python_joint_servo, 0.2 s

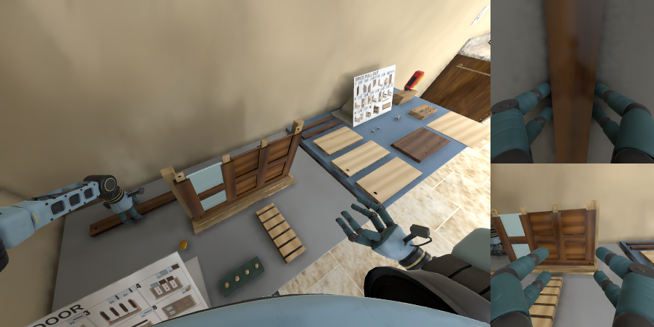R joints -44 120 -57 131 -102 -95 -107, 271 -340 1020, 89 44 -9, 44 -90 -7, 60, tips 19 -38 131, 19 38 131, -19 38 131, -19 -38 131. L joints 68 51 -106 59 95 -54 29, 497 421 776, 0 0 -100, -94 -35 0, 55, tips 19 35 131, 19 -36 131, -19 -34 131, -19 36 131. Torso joints 767. Base. Camera 129 -12 1463, 63 -10 -77, -16 -99 0
right.servo_j([-0.774, 2.100, -0.992, 2.280, -1.784, -1.660, -1.870])
right.gripper.move(0.060)
right.move_thumb(0.019, -0.038, 0.131)
right.move_index(0.019, 0.038, 0.131)
right.move_middle(-0.019, 0.038, 0.131)
right.move_ring(-0.019, -0.038, 0.131)
left.servo_j([1.179, 0.886, -1.850, 1.031, 1.658, -0.940, 0.509])
left.gripper.move(0.055)
left.move_thumb(0.019, 0.035, 0.131)
left.move_index(0.019, -0.036, 0.131)
left.move_middle(-0.019, -0.034, 0.131)
left.move_ring(-0.019, 0.036, 0.131)
torso.move(0.767)
base.move(0.000, 0.000, 0.000)

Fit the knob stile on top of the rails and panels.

right.move_thumb(0.019, -0.039, 0.131)
right.move_middle(-0.019, 0.039, 0.131)
right.move_ring(-0.019, -0.039, 0.131)
left.servo_j([1.181, 0.888, -1.851, 1.035, 1.656, -0.942, 0.511])
left.gripper.move(0.046)
left.move_thumb(0.019, 0.030, 0.131)
left.move_index(0.019, -0.031, 0.131)
left.move_middle(-0.019, -0.029, 0.131)
left.move_ring(-0.019, 0.031, 0.131)
